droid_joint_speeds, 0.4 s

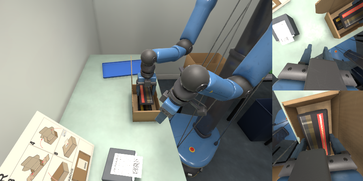R joints -26 19 84 0 -104 -50, 505 -9 116, 0 -1 -100, 97 -24 0, 77. L joints 9 13 108 16 -111 -57, 526 234 204, 19 -22 -96, -81 -59 -2, 39. Torso joints 757. Base. Camera 732 532 635, -23 -72 -65, -96 28 2

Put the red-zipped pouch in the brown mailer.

[-0.01, -0.01, -0.06, 0.00, 0.07, 0.01, 0.26, 0.00, 0.00, 0.00, 0.00, 0.00, 0.00, 0.58, 0.000, 0.000, 0.000, 0.000]
